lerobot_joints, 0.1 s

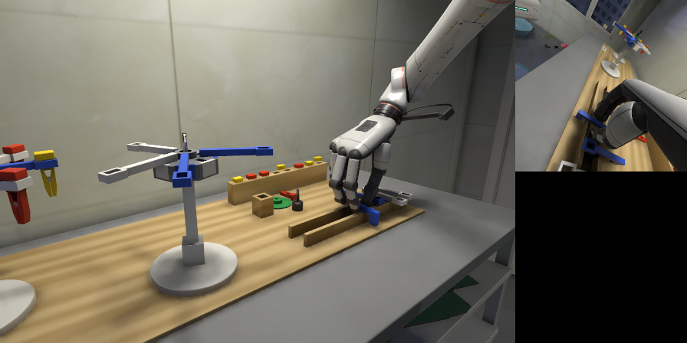R joints 16 46 79 10 93 -158, 633 -26 55, -2 7 -100, -15 99 7, 22, tips 22 45 176, 34 88 178, 9 88 178, -14 57 94, -30 56 84. Torso joints 461. Base. Camera 64 407 329, 91 -31 -29, -33 -94 -2
{"j1.pos": 15.5, "j2.pos": 46.1, "j3.pos": 78.7, "j4.pos": 9.6, "j5.pos": 93.4, "j6.pos": -157.7, "grip.pos": 16, "thumb_x.pos": 21.5, "thumb_y.pos": 45.0, "thumb_z.pos": 176.1, "index_x.pos": 33.6, "index_y.pos": 87.7, "index_z.pos": 177.7, "middle_x.pos": 9.1, "middle_y.pos": 88.2, "middle_z.pos": 177.6, "ring_x.pos": -14.1, "ring_y.pos": 56.8, "ring_z.pos": 93.6, "little_x.pos": -30.1, "little_y.pos": 55.5, "little_z.pos": 84.2, "t1.pos": 461.2, "forward.pos": 0.0, "left.pos": 0.0, "turn_left.pos": 0.0}

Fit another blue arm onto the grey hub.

{"j1.pos": 15.5, "j2.pos": 46.4, "j3.pos": 78.7, "j4.pos": 9.6, "j5.pos": 93.0, "j6.pos": -157.7, "grip.pos": 12, "thumb_x.pos": 21.5, "thumb_y.pos": 49.0, "thumb_z.pos": 176.1, "index_x.pos": 33.6, "index_y.pos": 83.7, "index_z.pos": 177.7, "middle_x.pos": 9.1, "middle_y.pos": 84.2, "middle_z.pos": 177.6, "ring_x.pos": -14.1, "ring_y.pos": 57.0, "ring_z.pos": 93.2, "little_x.pos": -29.7, "little_y.pos": 55.5, "little_z.pos": 84.2, "t1.pos": 460.9, "forward.pos": 0.1, "left.pos": -0.1, "turn_left.pos": 0.0}
